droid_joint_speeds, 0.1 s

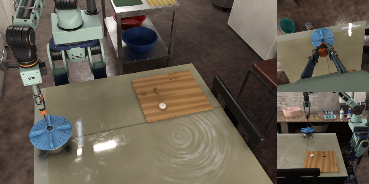R joints 9 44 -9 63 3 73 68, 631 -164 289, 0 -6 -100, -99 -10 1, 31. Torso joints 404. Base. Camera 1370 12 1009, -68 20 -71, 26 96 2

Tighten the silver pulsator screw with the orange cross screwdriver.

[0.25, -0.08, 0.45, 0.12, -0.27, -0.15, -2.02, 1.00, 0.000, 0.000, 0.000, 0.00]
